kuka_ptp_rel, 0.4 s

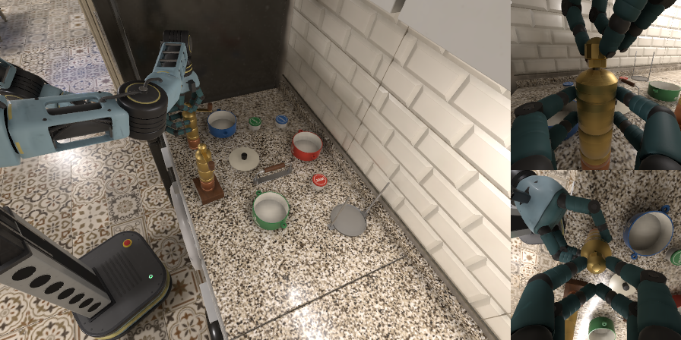R joints 75 16 -81 65 -106 88 -128, 557 -73 208, 1 0 -100, 100 -5 1, 18, tips 18 -17 130, 19 18 131, -19 5 126, -19 -6 126. L joints 20 13 -54 65 19 21 96, 554 -53 133, 72 -69 1, -69 -72 0, 40, tips 18 28 130, 19 -28 130, -19 -28 131, -19 28 131. Torso joints 915. Base. Camera 192 -730 813, 45 41 -79, 72 -69 5

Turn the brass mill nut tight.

R: PTP_REL {A1 -2.89, A2 -0.29, A3 3.56, A4 3.29, A5 -3.71, A6 2.64, A7 52.39}
R: GRIP(3.4)
R: SET_thumb({thumb_x 0.0, thumb_y -1.0, thumb_z 1.0})
R: SET_index({index_x 0.0, index_y 1.5, index_z 0.3})
R: SET_middle({middle_x 0.0, middle_y 2.4, middle_z 1.4})
R: SET_ring({ring_x 0.0, ring_y -1.7, ring_z 0.7})
L: GRIP(25.3)
